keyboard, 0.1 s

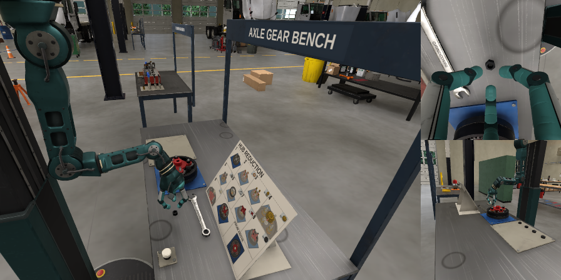R -135 651 644, 0 100 0, -93 0 38, 31, tips 0 -24 152, 21 12 152, -21 12 153. Base. Camera 708, 1 49 87, 100 -2 0

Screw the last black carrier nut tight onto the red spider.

> f5 w1 e2
